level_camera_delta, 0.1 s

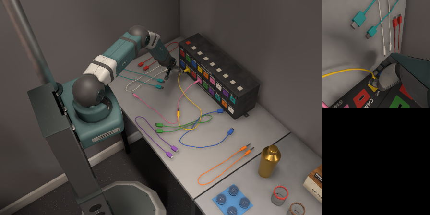R 34 1443 1396, 74 66 10, -49 44 75, 6, tips 15 32 124, 16 62 125, 6 44 70. Base. Camera 1497, -5 78 62, 100 6 0

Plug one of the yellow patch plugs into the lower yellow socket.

R500500500500500500506t499495500i500503500m500499501 B500500500
